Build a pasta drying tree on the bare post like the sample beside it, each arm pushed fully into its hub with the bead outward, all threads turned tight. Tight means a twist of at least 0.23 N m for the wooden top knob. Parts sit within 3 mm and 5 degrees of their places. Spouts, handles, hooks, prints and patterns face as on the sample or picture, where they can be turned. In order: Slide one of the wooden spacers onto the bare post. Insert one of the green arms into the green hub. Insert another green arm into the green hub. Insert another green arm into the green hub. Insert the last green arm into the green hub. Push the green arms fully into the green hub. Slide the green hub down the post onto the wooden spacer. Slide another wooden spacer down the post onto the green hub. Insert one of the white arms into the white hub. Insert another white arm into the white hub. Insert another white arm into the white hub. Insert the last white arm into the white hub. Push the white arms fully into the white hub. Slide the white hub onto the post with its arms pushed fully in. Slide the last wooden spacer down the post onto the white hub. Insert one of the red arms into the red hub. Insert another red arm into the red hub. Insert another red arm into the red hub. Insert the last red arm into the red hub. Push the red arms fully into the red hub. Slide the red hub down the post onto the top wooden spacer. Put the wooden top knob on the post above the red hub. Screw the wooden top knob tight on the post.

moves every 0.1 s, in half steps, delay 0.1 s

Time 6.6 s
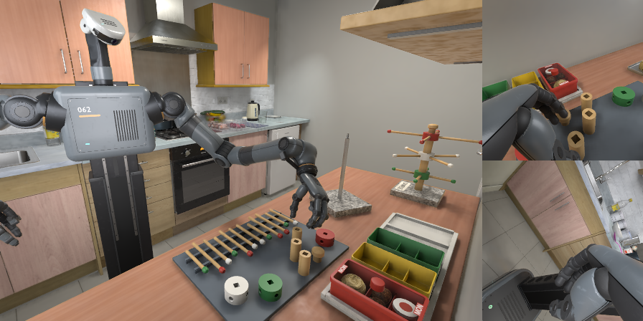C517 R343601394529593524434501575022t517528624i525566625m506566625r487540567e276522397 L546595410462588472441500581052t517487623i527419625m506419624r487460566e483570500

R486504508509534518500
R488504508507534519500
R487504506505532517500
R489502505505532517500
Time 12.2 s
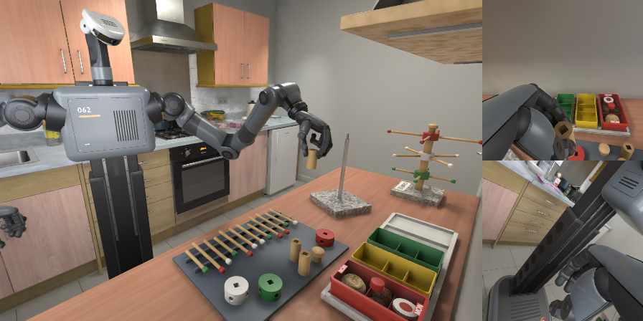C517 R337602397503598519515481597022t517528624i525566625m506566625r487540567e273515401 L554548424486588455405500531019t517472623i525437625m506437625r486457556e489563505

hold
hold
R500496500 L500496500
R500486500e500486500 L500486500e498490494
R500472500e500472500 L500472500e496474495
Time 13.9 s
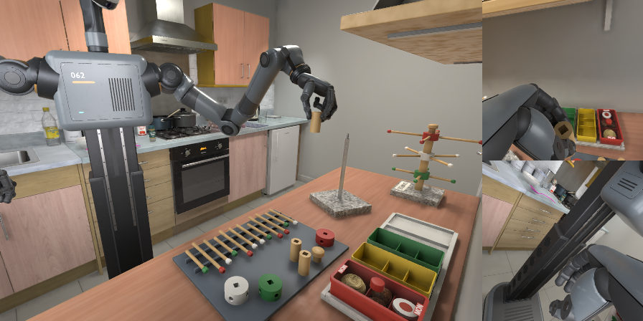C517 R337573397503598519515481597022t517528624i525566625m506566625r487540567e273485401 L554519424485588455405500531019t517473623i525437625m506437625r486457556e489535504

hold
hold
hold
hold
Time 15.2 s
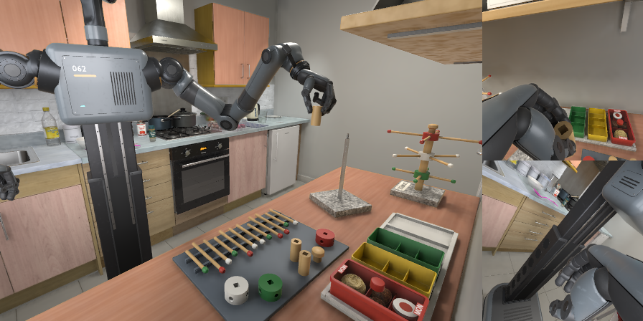C517 R344572394502598519507481598022t517528624i525566625m506566625r487540567e282484391 L558517440490588454403500522019t517473623i525437625m506437625r486457556e486533516

B500500552
B500500557
R502500499 L501500502 B500500562
B500500567
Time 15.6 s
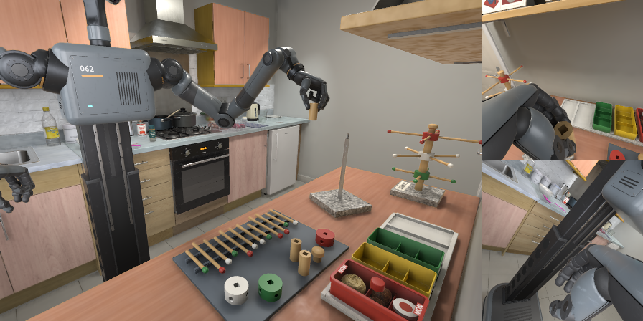C517 R357572391499598519493481598022t517528624i525566625m506566625r487540567e294484381 L563517466496588453400500509019t517473623i525437625m506437625r486457556e481533530

B500500572
B500500576
L499500502500498500500 B500500579
B500500582
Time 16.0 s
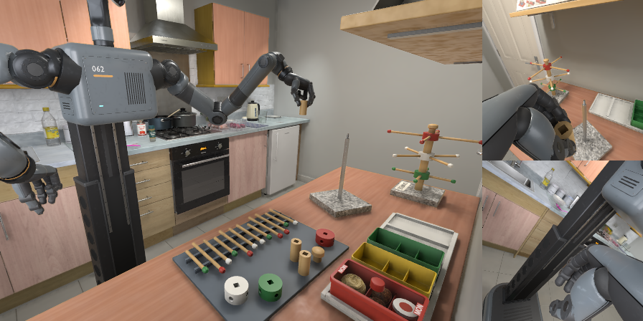C517 R380572390494598518470481593022t517528624i525566625m506566625r487540567e325484364 L562517512507588453401500485019t517473623i525437625m506437625r486457556e465533557

B500500584
B500500585
B500500585
B500500585
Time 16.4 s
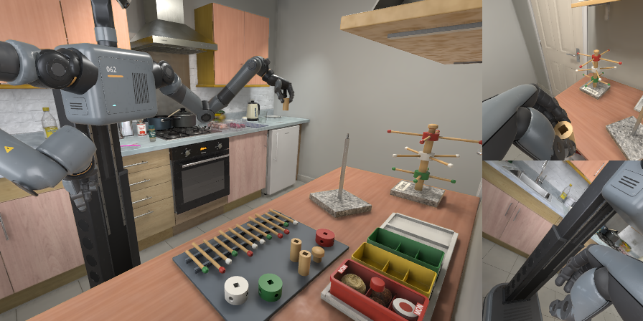C517 R403572394490598517448481583022t517528624i525566625m506566625r487540567e357484355 L549517558519588457408500460019t517473623i525437625m506437625r486457556e444533578

B500500585
B500500584
B500500582
B500500579
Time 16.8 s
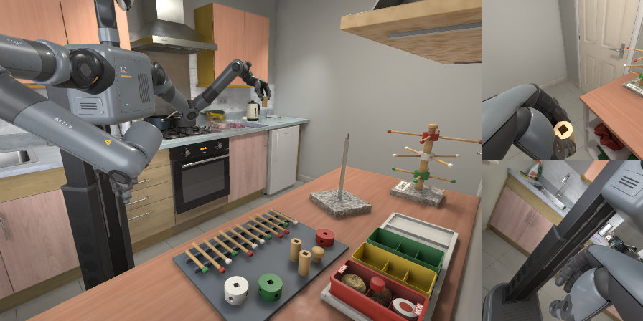C517 R425572405486598513429481568022t517528624i525566625m506566625r487540567e389484355 L525517600529588463421500439019t517473623i525437625m506437625r486457556e419533592

B500500576
B500500572
B500500568
B500500563
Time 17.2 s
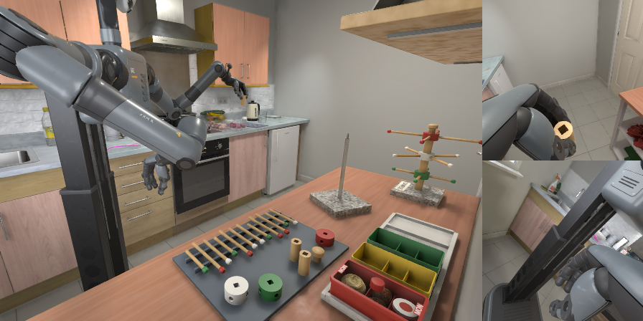C517 R440572417484598510417481552022t517528624i525566625m506566625r487540567e411484360 L499517628536588469435500424019t517473623i525437625m506437625r486457556e400533598

B500500558
L501498498 B500500552
B500500545
B500500539
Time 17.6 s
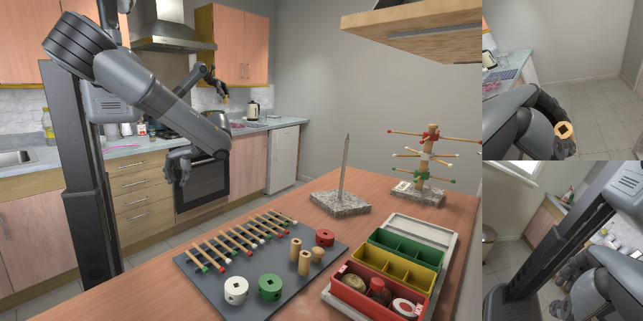C517 R451572431482598507408481535022t517528624i525566625m506566625r487540567e436484371 L469517649541588477451500413019t517473623i525437625m506437625r486457556e376533602

R499500498 B500500532
L502500499 B500500525
L502500499 B500500518
R499500498 L503500497500502500500 B500500511
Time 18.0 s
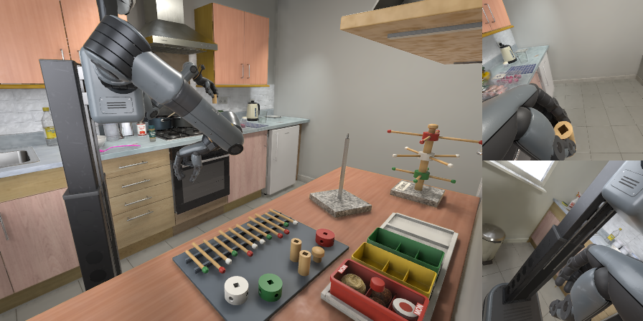C517 R456572438482598505406481527022t517528624i525566625m506566625r487540567e445484376 L454517657543588481459500409019t517473623i525437625m506437625r486457556e366533601

hold
B501500495
B503500486
B506500475
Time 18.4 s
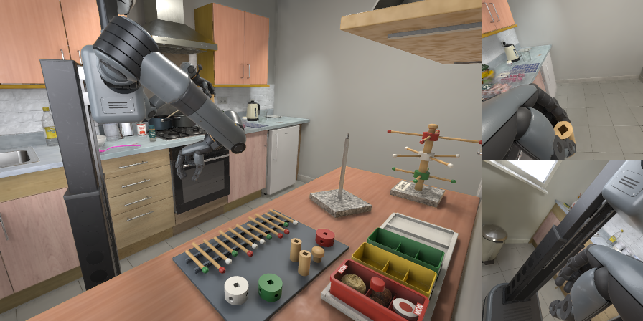C517 R456572439482598505405481526022t517528624i525566625m506566625r487540567e445484376 L453517657543588480459500409019t517473623i525437625m506437625r486457556e368533602

L504500499 B508500466
R501500498 L506500498 B509500459
B511500452
L501498498 B513499445
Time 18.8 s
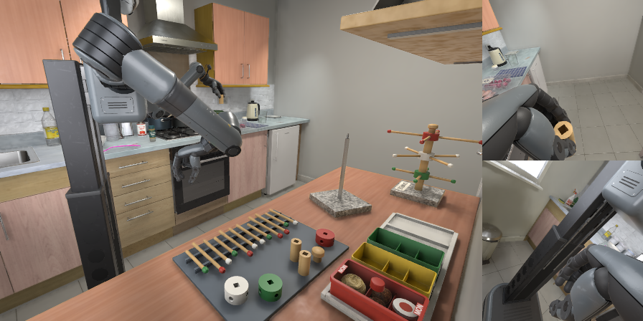C517 R454572431482598507409481536022t517528624i525566625m506566625r487540567e435483370 L474517649541588476449500414019t517473623i525437625m506437625r486457556e385533603

B514499438
B516499432
B517499428
B518499423
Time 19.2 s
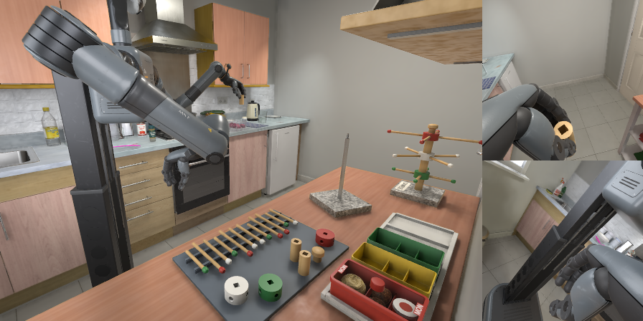C517 R450571421484598510415481550022t517528624i525566625m506566625r487540567e423483364 L505517633536588470436500423019t517473623i525437625m506437625r486457556e406533602

L501500498 B518498420
B519498418
B520498417
B520498418
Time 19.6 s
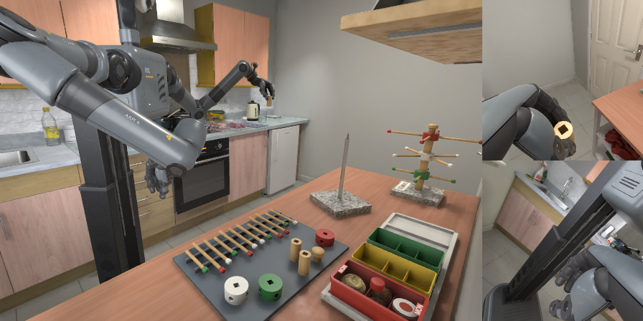C517 R440571407486598514430481568022t517528624i525566625m506566625r487540567e400483358 L544517600528588462420500440019t517473623i525437625m506437625r486457556e441533593

B519498418
B518498421
B518498424
B517498428
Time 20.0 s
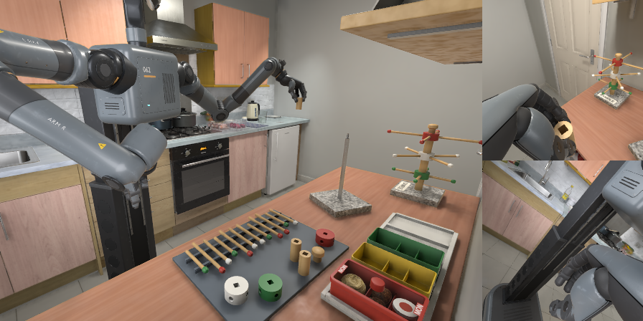C517 R427572395490598517449481584022t517528624i525566625m506566625r487540567e376483357 L575517556518588456408500462019t517473623i525437625m506437625r486457556e473533575

B516499433
B515499439
B514499444
B512499450
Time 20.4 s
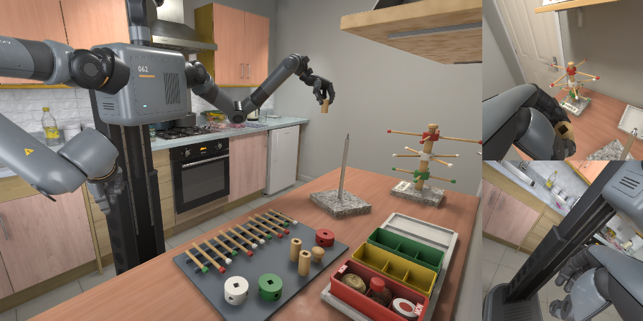C517 R414572388494598518467481592022t517528624i525566625m506566625r487540567e357483362 L592517515509588454402500481019t517473623i525437625m506437625r486457556e497533555

L499500502 B509499458
B507499467
R499500502 L497498505 B506499475
B504499483
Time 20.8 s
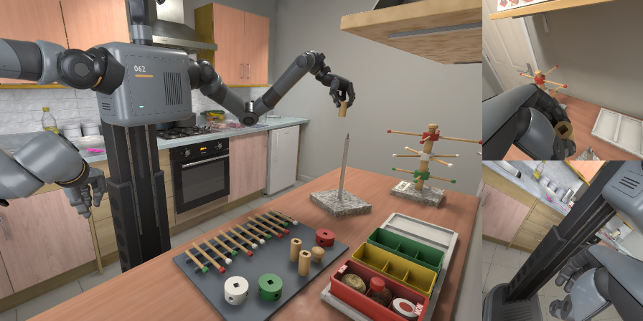C517 R406572385496598519479481596022t517528624i525566625m506566625r487540567e345483366 L599517488502588453400500495019t517473623i525437625m506437625r486457556e509533540

R502500501 L502500506
hold
hold
hold
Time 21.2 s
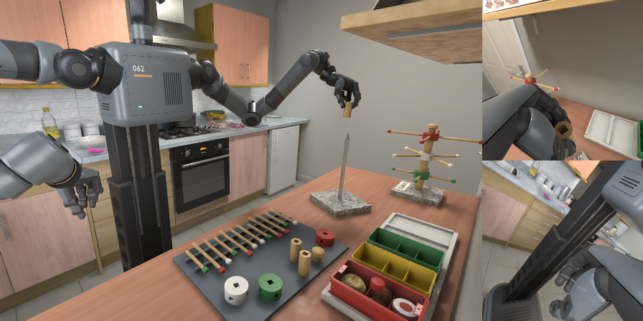C517 R404572385497598519482481596022t517528624i525566625m506566625r487540567e343484367 L600517483501588453400500498019t517473623i525437625m506437625r486457556e511533536

hold
hold
L502506499 B500500500
L502516501
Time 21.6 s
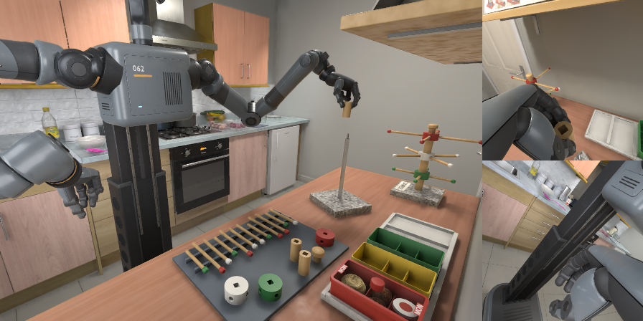C517 R404572385497598519482481596022t517528624i525566625m506566625r487540567e343484367 L600517483501588453400500497019t517473623i525437625m506437625r486457556e511533536

L504534505502498501500
L504548507
L502542506500498500500
L499526504
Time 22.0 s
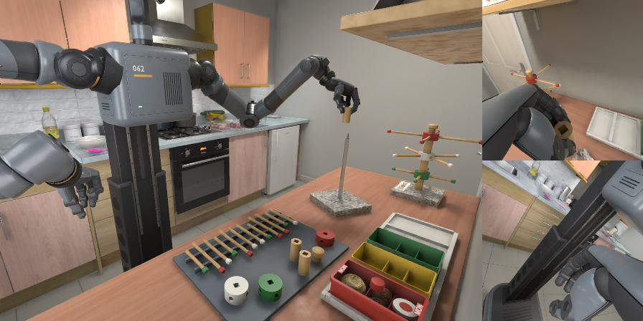C517 R404572385497598519482481596022t517528624i525566625m506566625r487540567e343484367 L600524484501589454400499497019t517473623i525437625m506437625r486457556e509535537

hold
L498502501
hold
hold
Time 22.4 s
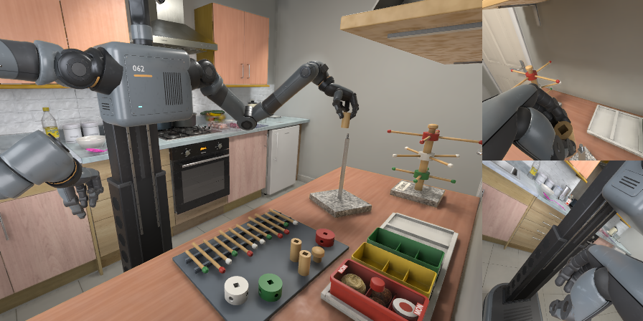C517 R404572385497598519482481596022t517528624i525566625m506566625r487540567e343484367 L600527484502589454400500496019t517473623i525437625m506437625r486457556e507537537

L501500496499500498500
L501500489
L502504479501500498500
L502508472503498497500
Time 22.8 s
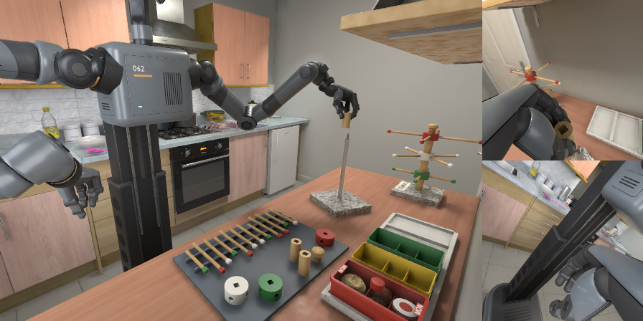C517 R404572385497598519482481596022t517528624i525566625m506566625r487540567e343484367 L600527483503588453400501496019t517473623i525437625m506437625r486457556e507537537

L503512474503498497500
L503518480
L501520489
L499522498
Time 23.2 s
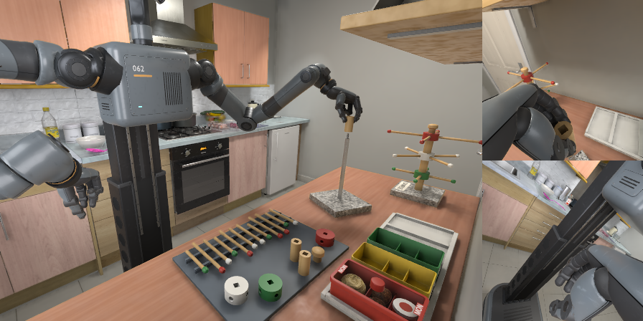C517 R404572385497598519482481596022t517528624i525566625m506566625r487540567e343484367 L601531478504589455400503495019t517473623i525437625m506437625r486457556e507538535

L501520502
L501516502
L500510500
L499506498
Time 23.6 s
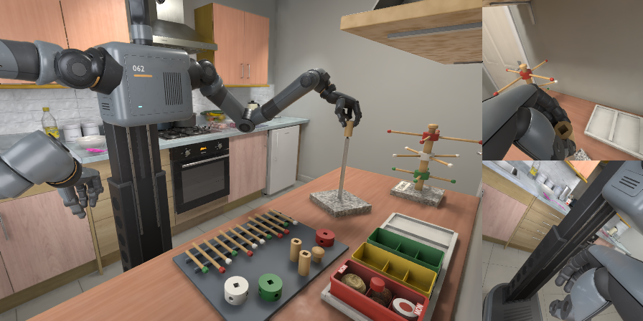C517 R404572385497598519482481596022t517528624i525566625m506566625r487540567e343484367 L601535478504589455400502495019t517473623i525437625m506437625r486457556e506540535

hold
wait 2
L500502500
L500506500
L500508500
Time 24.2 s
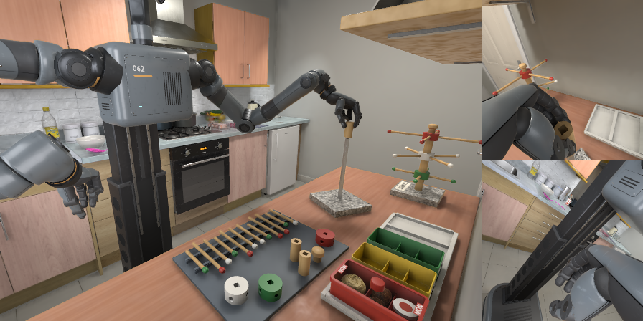C517 R404572385497598519482481596022t517528624i525566625m506566625r487540567e343484367 L601535478504589455400503495019t517473623i525437625m506437625r486457556e505540535

L500508500
L498508501
L498510501
L500508500
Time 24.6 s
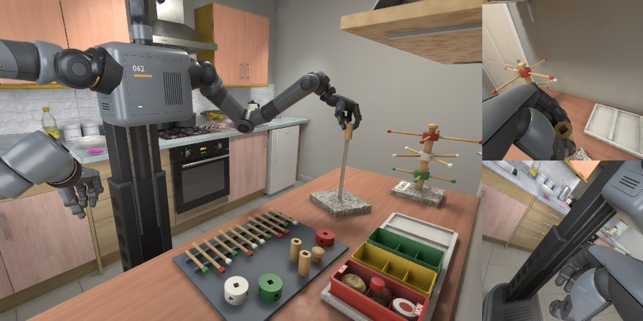C517 R404572385497598519482481596022t517528624i525566625m506566625r487540567e343484367 L601537478504589455400503495019t517473623i525437625m506437625r486457556e505541535

L500508500
L500506500
hold
hold
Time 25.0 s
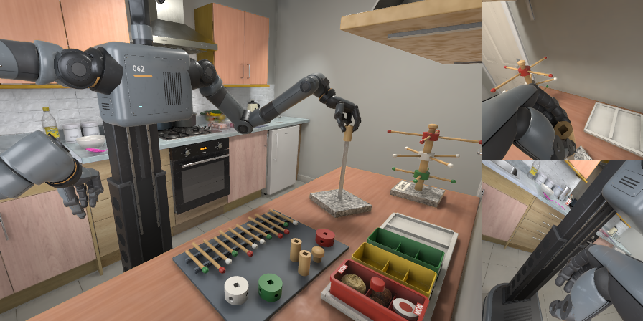C517 R404572385497598519482481596022t517528624i525566625m506566625r487540567e343484367 L601539478504589455400502495019t517473623i525437625m506437625r486457556e504541535

hold
L500504500
L500514500
L500530500
L500548500
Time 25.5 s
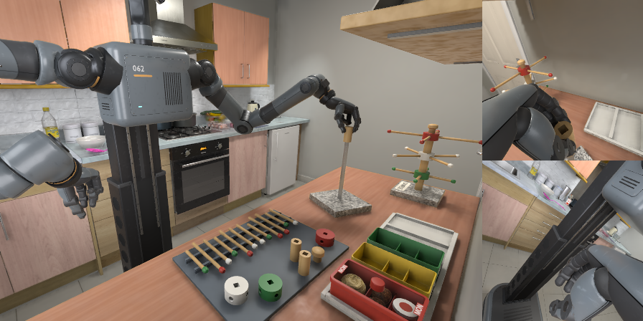C517 R404572385497598519482481596022t517528624i525566625m506566625r487540567e343484367 L601540478504589455400503495019t517473623i525437625m506437625r486457556e503542535

L500562500
L500570500
L500572500
L500574500
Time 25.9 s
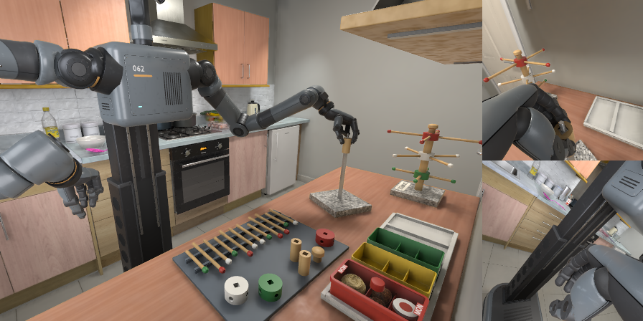C517 R404572385497598519482481596022t517528624i525566625m506566625r487540567e343484367 L601553478504589455400503495019t517473623i525437625m506437624r486457556e499545535

L502572499
L500574500
L500574500
L502572499
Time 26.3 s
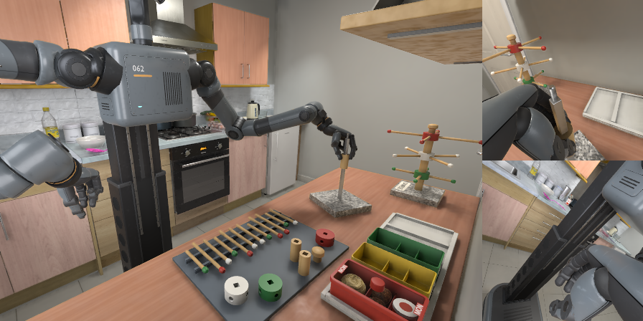C517 R404572385497598519482481596022t517528624i525566625m506566625r487540567e343484367 L601568478504589455400502496019t517473623i525437625m506437624r486457556e494549534

L502572499
L500574500
L502574499
L502574499
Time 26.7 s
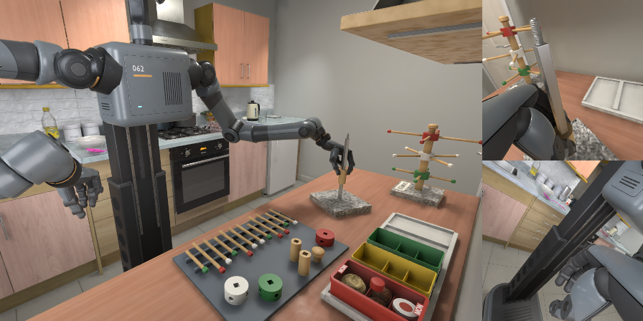C517 R404572385497598519482481596022t517528624i525566625m506566625r487540567e343484368 L601586478504589455400503496019t517473623i525437625m506437624r486457556e490552531

L500562500
L502550499
L502530499
L500516500
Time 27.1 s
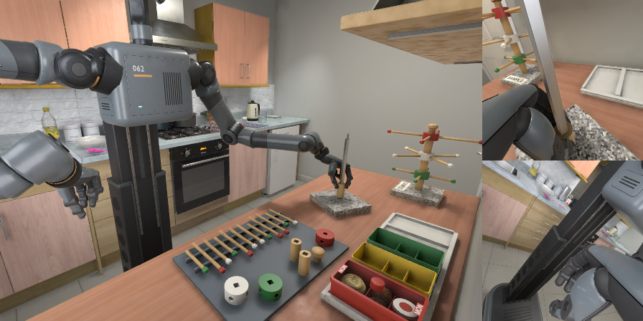C517 R404572385497598519482481596022t517528624i525566625m506566625r487540567e343484368 L601598478504589455400502496019t517473623i525437625m506437624r486457556e490553529

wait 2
L500502500
L500504500
L500508500
L500500500
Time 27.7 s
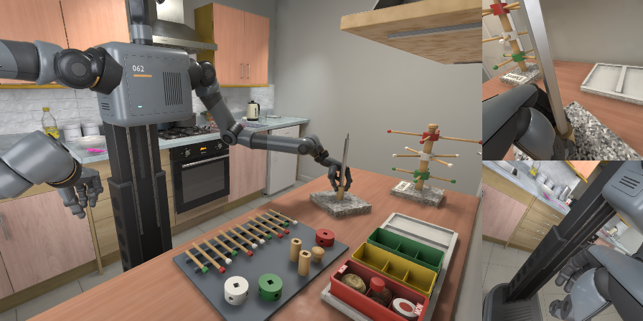C517 R404572385497598519482481596022t517528624i525566625m506566625r487540567e343484367 L601600478505589455400503496019t517473623i525437625m506437624r486457556e489553529

hold
hold
hold
hold
hold
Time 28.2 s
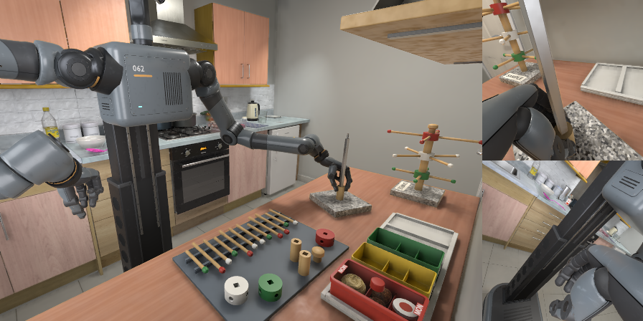C517 R404572385497598519482481596022t517528624i525566625m506566625r487540567e343484367 L601600478504589455400503496019t517473623i525437625m506437624r486457556e489553529

hold
Lt503467487i499517494m500516493
L500502500t503473490i499514495m500513494
L500504500t502477493i499512496m500511495
L502508499t502480494i499511496m500510496
L502510499t502482495i499510497m500509496
L500514500t501483495i499509497m500508497
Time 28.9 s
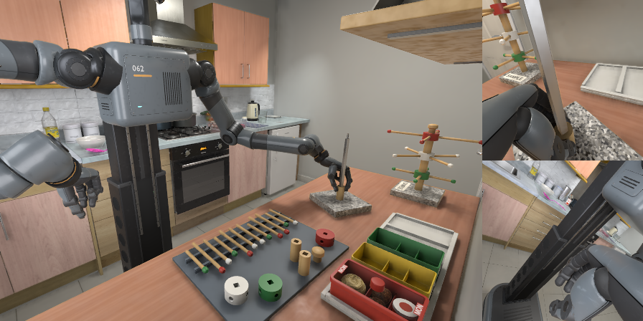C517 R403572385497598519482481596022t517528624i525566625m506566625r487540567e343484367 L601600478505589455400503496020t517474623i525437625m506437624r486457556e490553528

L500518500500500500500t501484496i499508497
L500520500m500507497
Lt501485497i499507498m500506498
Lt500485497
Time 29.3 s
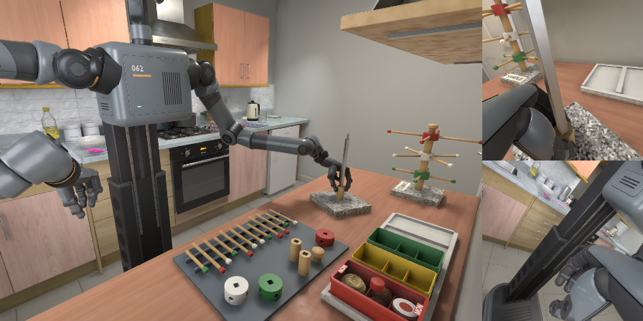C517 R403572385497598519482481596022t517528624i525566625m506566625r487540567e343484367 L601600478505589455400504496020t518474623i525437624m506437624r486457556e489553528

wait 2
L500510500t500493498i500504499m500503499
L500504500t500500499i500499500m500501500
L502500499t500501500m500499500
L500496500t500501500i500498500m500498500
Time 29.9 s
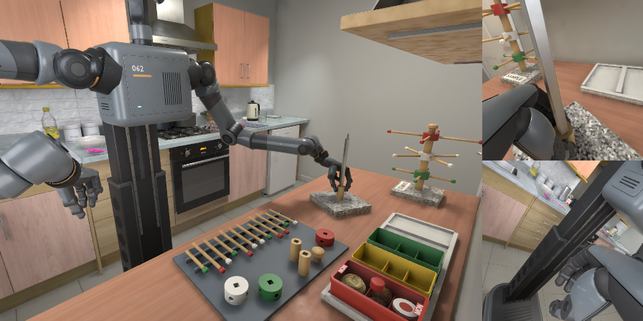C517 R404572385497598519482481596022t517528624i525566625m506566625r487540567e343484367 L601600478505589455400503496023t517476623i525436625m506437624r486457556e489553528

L499492502t500501500i500498500m500497500
L500486506t500502500i500497500m500497500
L499476511t500507500i501490500m500490500r500502504
L499468517t500512500i501485500m500485500r500503506
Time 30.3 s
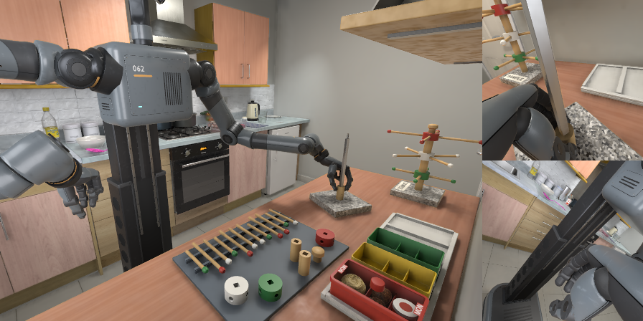C517 R404572385497598519482481596022t517528624i525566625m506566625r487540567e343484368 L601599478505589455400503496027t517478623i525434625m506434624r486457556e489553529

L496464524t500516500i502482500m500482500r500502508
L494462531t500517500i502483500m500482500
L485460542502498501500t500517500i502483500m500483500r500500504
L472458556504498501500t499510500i501489500
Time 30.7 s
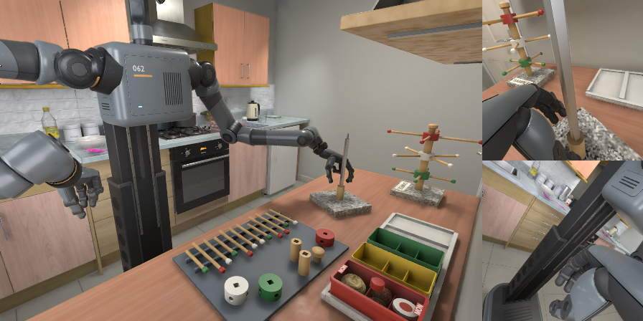C517 R404572385497598519482481596022t517528624i525566625m506566625r487540567e343484367 L600591483505589455400503495063t517494624i527414625m506414624r487460564e488552534

L450460558r500500502
L429464556502500499500
L417470553
L416472547
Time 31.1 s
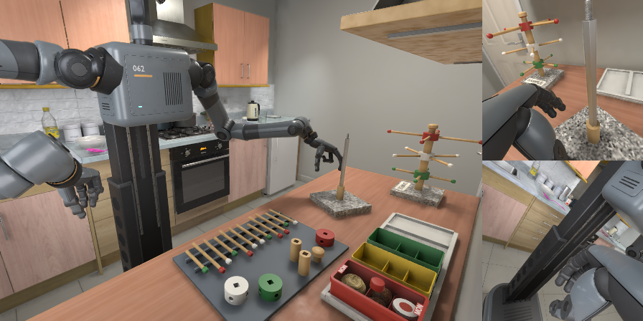C517 R404572385497598519482481596022t517528624i525566625m506566625r487540567e343484367 L590583495505590457400503494084t516504624i528403625m506403624r487460567e478551544

L426476540
L442482536496502501500
L464488525
L481494514496502501500
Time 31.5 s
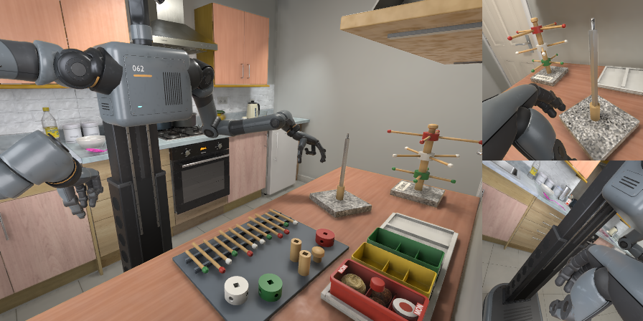C517 R404572385497598519482481596022t517528624i525566625m506566625r487540567e343484367 L574577505506590456400504495084t516504624i528403625m506403624r487460567e461549553

L493498506
hold
hold
hold
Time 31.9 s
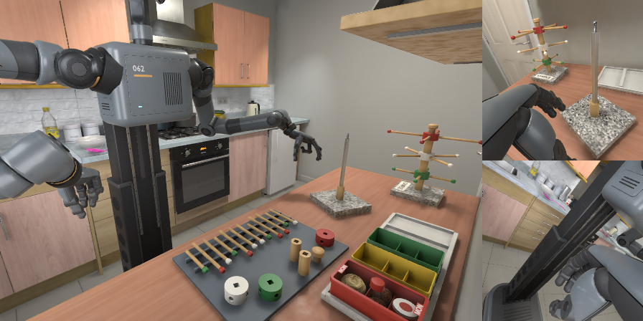C517 R404572385497598519482481596022t517528624i525566625m506566625r487540567e343484367 L572576506505589455400503495084t516504624i528403625m506403624r487460567e460548554

L498502492
L497508470497502503500
L494514437494506508500e521508486
L491518405493508512500e531512477
L483518376492508515500e538520464
